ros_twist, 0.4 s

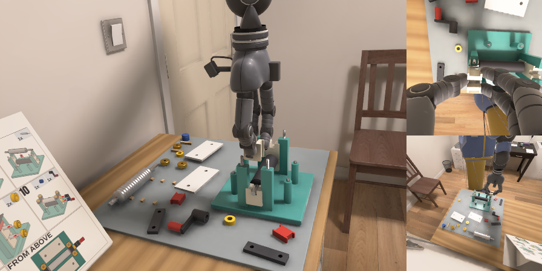R 724 34 167, 0 -1 -100, -40 -92 1, 17, tips 0 -21 176, 15 19 178, -15 19 178. Camera 777 612 429, 7 -92 -38, -100 -4 -8

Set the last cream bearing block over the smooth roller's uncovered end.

twist: {linear: {x: 0.000, y: 0.002, z: -0.008}, angular: {x: 0.02, y: -0.01, z: 0.02}}
gripper: {position: 0.003}
thumb: {thumb_x: 0.000, thumb_y: 0.000, thumb_z: 0.000}
index: {index_x: 0.000, index_y: 0.000, index_z: 0.000}
middle: {middle_x: 0.000, middle_y: 0.000, middle_z: 0.000}
